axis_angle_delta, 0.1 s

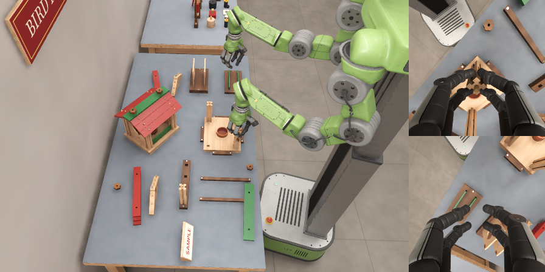R 528 -273 201, 0 0 -100, 60 80 0, 22, tips 18 -19 147, 18 19 146, -18 19 146, -18 -19 147. L 403 90 128, 0 0 -100, 52 86 0, 2, tips 20 8 146, 18 -10 146, -18 -10 146, -18 10 147. Base. Camera 290 1022 1254, 17 -60 -78, -96 -29 1

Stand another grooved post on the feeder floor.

right position: 0.0 0.0 0.0; gripper: 2.2; thumb: 0.0 0.0 0.0; index: 0.0 0.0 0.1; middle: 0.0 0.0 0.1; ring: 0.0 0.0 0.0
left position: 0.0 0.0 0.0; gripper: 1.5; thumb: -0.1 1.0 0.0; index: 0.0 -0.9 0.0; middle: 0.0 -0.9 0.0; ring: 0.0 0.9 0.0
base: 0.0 0.0 0.0
